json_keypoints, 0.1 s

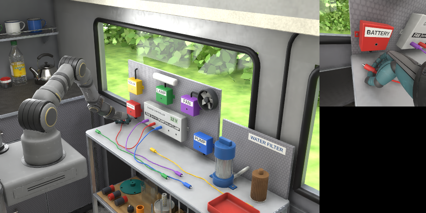R 571 301 -1, 36 41 -84, 76 -65 1, 6, tips 15 26 91, 15 52 92, 5 37 62. Base. Camera -295 -1134 747, 57 74 -37, 79 -61 -1
{"arm": {"points": [528.4, 251.7, 100.0, 561.8, 309.2, -0.8, 581.2, 292.5, -0.6], "thumb": [14.7, 26.1, 90.7], "index": [14.9, 51.7, 91.7], "middle": [5.4, 36.8, 61.9]}, "base": [0.0, 0.0, 0.000]}

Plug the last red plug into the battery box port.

{"arm": {"points": [528.5, 251.7, 99.9, 562.6, 308.5, -0.9, 580.5, 293.2, -0.7], "thumb": [14.7, 25.5, 90.7], "index": [15.1, 48.0, 91.6], "middle": [5.4, 36.6, 61.4]}, "base": [-0.1, 0.0, 0.000]}
